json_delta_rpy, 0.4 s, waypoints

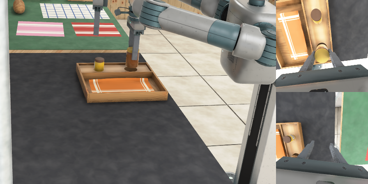R 643 -449 152, 1 0 -100, -7 -100 0, 69. L 482 -269 102, 0 0 -100, 13 -99 0, 57. Base. Camera 776 1688 835, -15 -89 -42, -99 13 9

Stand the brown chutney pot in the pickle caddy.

{"right": {"position": {"x": -0.1, "y": 0.1, "z": -0.1}}, "left": {"position": {"x": 2.6, "y": 0.4, "z": -6.9}, "grip": 0.37}, "base": {"forward": -0.2, "left": -0.1, "turn_left": 0.0}}
